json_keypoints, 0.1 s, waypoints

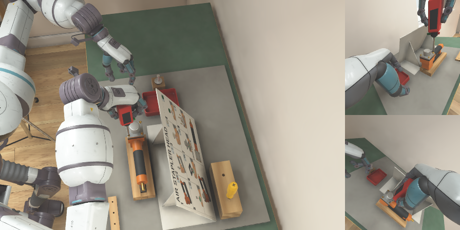R 551 97 317, -1 2 -100, 91 41 0, 35, tips 22 29 153, 29 85 154, 5 85 154. L 506 312 190, 7 -33 -94, -95 27 -17, 37, tips 22 -19 153, 22 -97 154, 8 -54 93. Base. Camera 713 -569 1465, -1 50 -87, 100 4 2
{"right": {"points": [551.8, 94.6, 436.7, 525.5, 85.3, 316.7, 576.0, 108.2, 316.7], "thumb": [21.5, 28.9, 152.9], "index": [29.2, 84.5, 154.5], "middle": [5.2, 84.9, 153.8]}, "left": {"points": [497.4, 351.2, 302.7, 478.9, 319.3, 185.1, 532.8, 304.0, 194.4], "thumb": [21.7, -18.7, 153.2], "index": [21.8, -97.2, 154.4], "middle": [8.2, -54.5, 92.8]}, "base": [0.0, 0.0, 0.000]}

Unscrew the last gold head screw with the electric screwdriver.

{"right": {"points": [550.9, 95.4, 451.0, 531.6, 87.5, 331.0, 569.5, 105.0, 331.0], "thumb": [24.8, 65.3, 140.1], "index": [29.0, 59.2, 146.3], "middle": [5.9, 72.8, 149.4]}, "left": {"points": [497.4, 351.7, 302.9, 478.8, 319.7, 185.2, 532.9, 304.4, 194.6], "thumb": [21.7, -18.3, 153.2], "index": [21.1, -97.2, 154.4], "middle": [8.7, -54.5, 92.9]}, "base": [0.1, 0.0, 0.000]}
